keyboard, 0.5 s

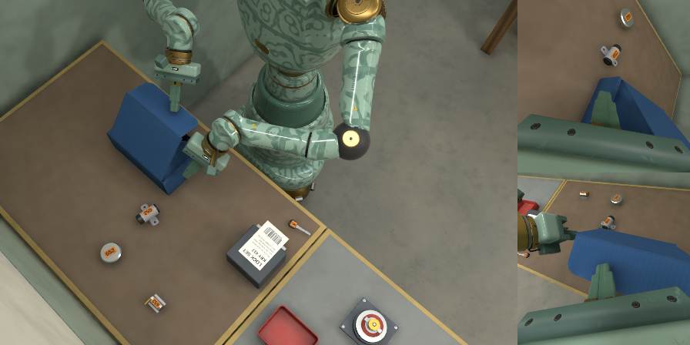R -220 1127 694, -14 73 -66, -98 0 20, 0. L -186 1212 539, -59 78 -22, -78 -46 43, 0. Base. Camera 1324, 0 91 41, 100 0 0

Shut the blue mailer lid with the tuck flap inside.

L> a76 s28 i27 q2 j4
